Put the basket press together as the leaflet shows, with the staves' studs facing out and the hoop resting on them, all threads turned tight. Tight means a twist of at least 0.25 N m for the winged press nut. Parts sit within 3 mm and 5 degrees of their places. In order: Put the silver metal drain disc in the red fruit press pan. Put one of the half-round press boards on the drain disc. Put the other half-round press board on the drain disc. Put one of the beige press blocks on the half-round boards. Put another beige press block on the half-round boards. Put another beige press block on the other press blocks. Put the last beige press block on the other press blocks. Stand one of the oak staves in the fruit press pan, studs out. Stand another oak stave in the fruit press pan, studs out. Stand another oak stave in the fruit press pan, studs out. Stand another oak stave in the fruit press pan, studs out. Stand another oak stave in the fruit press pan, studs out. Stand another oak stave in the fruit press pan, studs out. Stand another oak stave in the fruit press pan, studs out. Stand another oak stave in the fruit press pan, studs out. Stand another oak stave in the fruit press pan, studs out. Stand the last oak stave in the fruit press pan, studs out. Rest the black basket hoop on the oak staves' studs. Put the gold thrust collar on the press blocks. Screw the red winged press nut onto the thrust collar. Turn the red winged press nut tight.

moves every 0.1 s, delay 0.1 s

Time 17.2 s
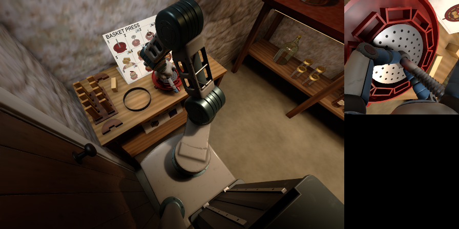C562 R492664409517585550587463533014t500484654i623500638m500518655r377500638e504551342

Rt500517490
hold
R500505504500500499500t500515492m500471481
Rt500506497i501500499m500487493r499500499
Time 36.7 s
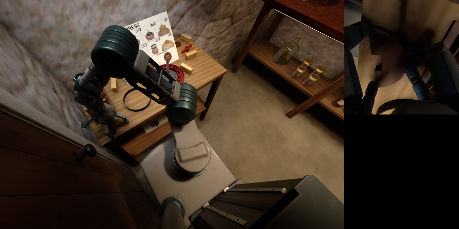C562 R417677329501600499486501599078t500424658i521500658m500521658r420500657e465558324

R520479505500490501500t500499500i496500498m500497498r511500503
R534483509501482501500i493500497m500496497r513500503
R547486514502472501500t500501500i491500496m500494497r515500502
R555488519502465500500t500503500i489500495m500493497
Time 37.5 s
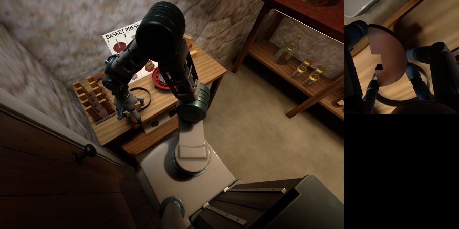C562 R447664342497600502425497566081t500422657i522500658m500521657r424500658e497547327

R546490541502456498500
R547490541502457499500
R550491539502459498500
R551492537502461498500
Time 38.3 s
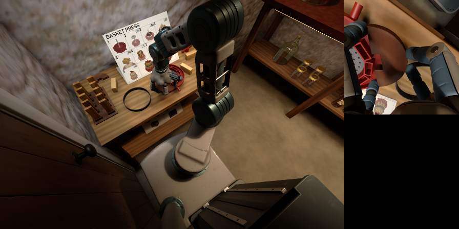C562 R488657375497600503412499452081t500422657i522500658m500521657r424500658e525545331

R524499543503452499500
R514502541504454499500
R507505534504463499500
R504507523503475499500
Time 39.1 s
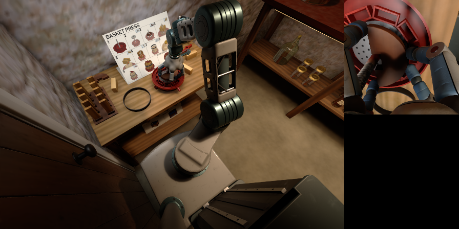C562 R500659400495600506485505401081t500422657i522500658m500521657r424500658e529551343

R499503499500501500500
R499505499500502500500
R499506499
R499506500
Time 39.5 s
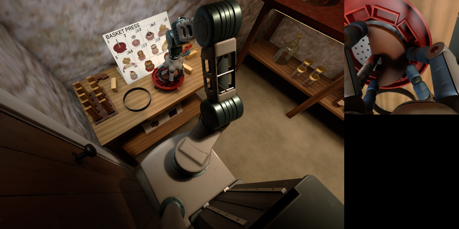C562 R500660399495600506483505402081t500422657i522500658m500521657r424500658e528552344

R500505500
R500503500
R500501500
Rt500502501i498500500m500498500r500500499
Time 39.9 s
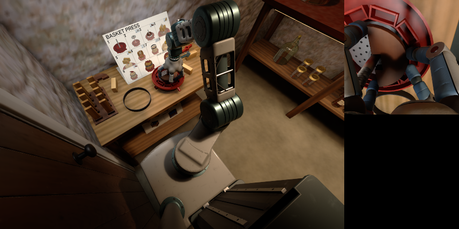C562 R500662399495600506483505402080t500422657i522500658m500521657r424500658e528552345

Rt500503501i497500499m500497500
Rt500505501i495500499m500495500r500500499
R500501500t500506501i493500498m500493499r502500499
Rt500507501i499500499m500500499r504500500
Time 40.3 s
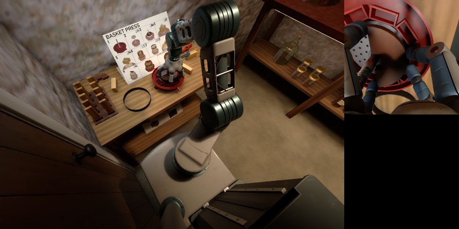C562 R499662399495600506483505402080t500422657i522500658m500522658r422500657e528552345

Rt500508501i502500499m500502499r506500501
Rt500509501i504500499m500506499r507500503
Ri505500499m500506499r508500503
Rt500504500m500505499r508500503
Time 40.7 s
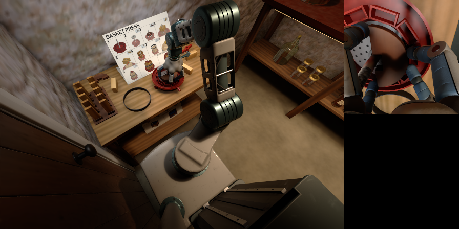C562 R499662399495600506483505402079t500427658i525500658m500525658r423500657e528552345

Rt500498500i500500499m500502500
hold
Rt500491499i493500501m500493501r495500497
Rt500489498r494500496
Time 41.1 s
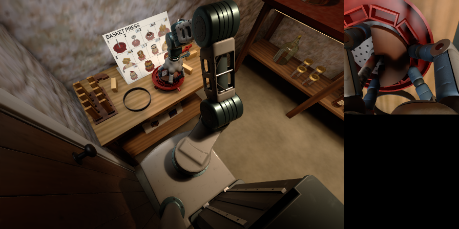C562 R499662399495600506483505402082t500427658i528500657m500528657r427500659e528552345

Rt500489498m500493501
Rt500495498i494500500m500493500r494500497
Rt500504500r498500500
Rt500507501i497500499m500501500r502500502
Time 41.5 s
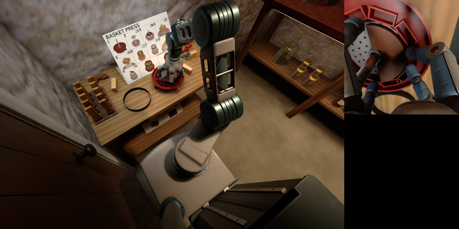C562 R500662399495600506483505402087t500415656i522500659m500521658r421500655e528552345

Rt500507502i499500499m500504500
R498499501i503500498m500505500
R499495500i507500499m500506500r502500501
R500491500m500505500
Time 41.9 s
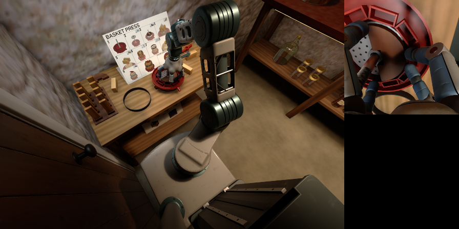C562 R500662399495600506483505402080t500422657i521500658m500522658r422500657e528552345

R500489500i503500500m500503500
hold
hold
hold
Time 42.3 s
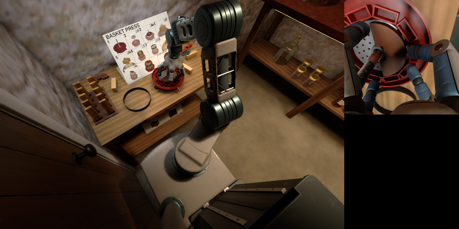C562 R499659399495600506483505402084t500423658i526500657m500526658r423500658e528551343

Rm500500499
R500499500
Rt500494501i509500500m500507499r496500501
Ri516500504m500516504
Rt500493501i516500504m500516504r495500500
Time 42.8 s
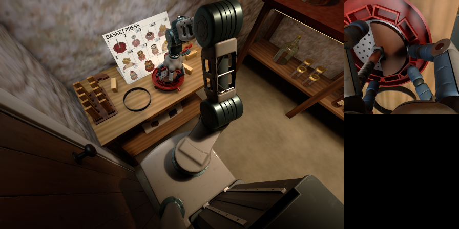C562 R499658399495600506483505402095t500418658i534500658m500532658r420500658e529551343

Rt500491499i517500503m500516503r494500499
Rt500492499i517500502m500517502r494500499
Ri517500501m500517501
Ri517500500m500517500r497500500
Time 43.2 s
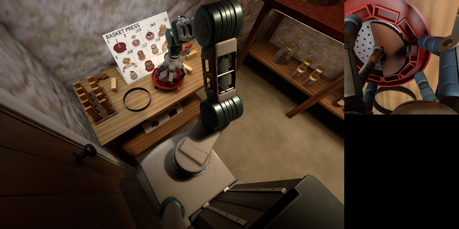C562 R499658399495600506483505402122t500409658i551500662m500550662r415500658e529551343

Ri517500499m500517499
Ri517500498m500517498
Ri514500498m500515498
Ri510500499m500511499
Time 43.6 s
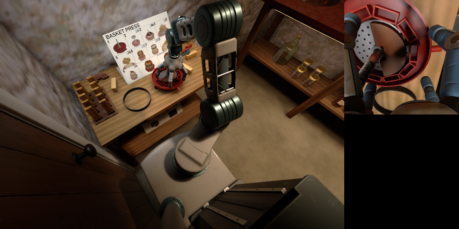C562 R500658399495600506483505402143t500408658i572500661m500570661r413500658e529551343

Ri507500499m500508499
Ri506500500m500506500
R500500500500499500500i506500499m500506499
R500501498498495504500i506500499m500506499
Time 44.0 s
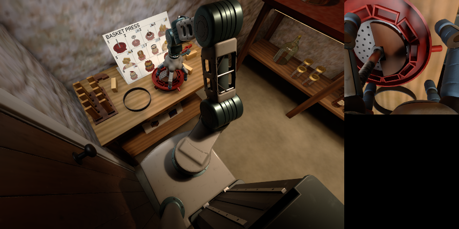C562 R499658399495600506483505402154t500408658i582500660m500582660r413500658e529551343

R500502496497490508500i506500499m500506499
R501504495496488510500m500505499
R500506495496489510500i505500499m500505499
R500509497498493507500i505500499m500505499
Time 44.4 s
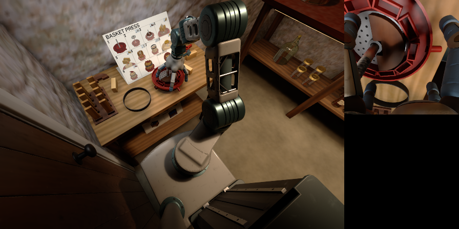C562 R499660397484599500497499400160t500408658i588500659m500587659r413500658e532552344

R501511499i505500499m500505499
R501510499m500504499
R501506500
R502503499
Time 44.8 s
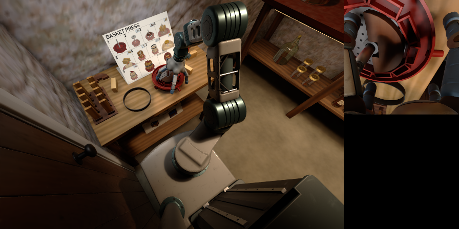C562 R499664397480598498501498400160t500408658i593500658m500593658r413500658e534554347

R503501498
R502500498
R502500498
R503500497
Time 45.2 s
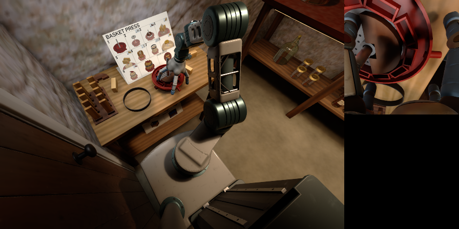C562 R500664396480598498501499400160t500408658i593500658m500593657r413500658e534554347

hold
R501500499
hold
R499499501
R498496502
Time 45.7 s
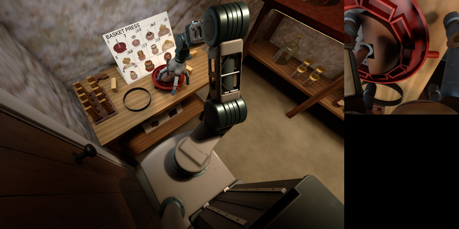C562 R501664396480598498501498400160t500408658i593500658m500593657r413500658e535554346

R498488502
R499482501
R499486500
hold
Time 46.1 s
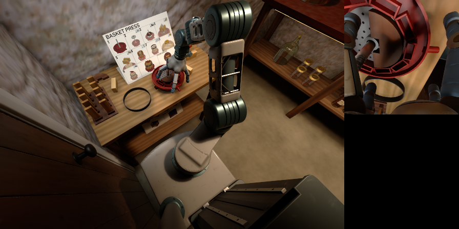C562 R500659396480598499501499400160t500408658i593500658m500593657r413500658e535552344

hold
hold
hold
R499486501
R496471503500499499500
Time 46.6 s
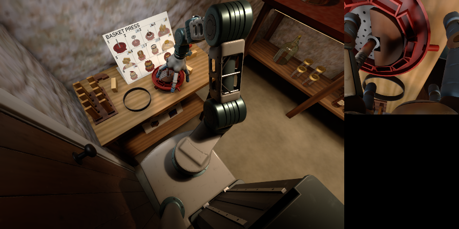C562 R500658396480598498501499400160t500408658i593500658m500593657r413500658e535552344

R487460506501498498500
R477459506501496496500
R469462498502493495500
R467466487502491494500
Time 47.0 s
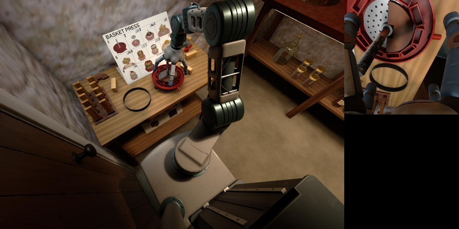C562 R495644398483598499504500400160t500408658i593500658m500593657r413500658e533549340

R467470471501492493500
R467473460501496493500
R468475453500498493500
R471477453499500494500
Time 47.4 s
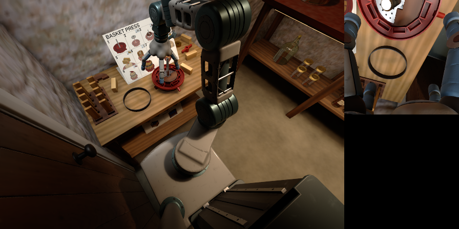C562 R482631387492600500513502401160t500408658i593500658m500593657r413500658e528545331

R477482461499500495500
R483487470499500496500
R491493484
R497498495
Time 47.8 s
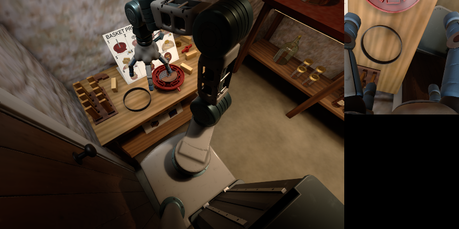C562 R472623371499600500514501401160t500408658i593500658m500593657r413500658e526543324

hold
hold
hold
R500500500t500509501i500500499m500499499r508500501
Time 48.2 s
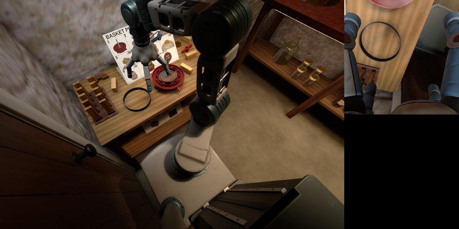C562 R471622369500600500514500401160t500408658i593500658m500593657r413500658e526543324

Rt500519504i497500500m500496501r517500504
Rt500520503i496500501m500495501r517500504
Rt500518502i494500501m500493502r515500502
Rt500514499i494500501m500494501r510500500
